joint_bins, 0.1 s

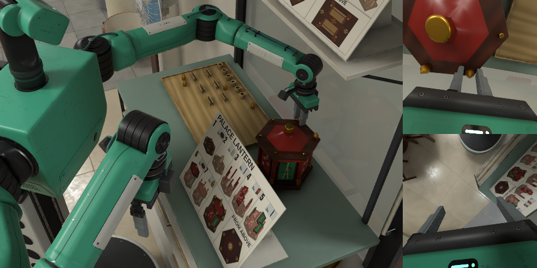R joints 101 46 -65 115 -67 115 -104, 456 -208 1308, 0 0 -100, 0 100 0, 110. L joints 87 55 -94 73 90 -83 58, 679 471 1019, 1 0 -100, -65 76 -1, 26. Torso joints 729. Base. Camera 733 -708 2064, -23 68 -70, 95 31 -2

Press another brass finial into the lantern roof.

128 128 128 128 128 128 128 255 132 131 130 131 128 122 128 60 128 128 128 128
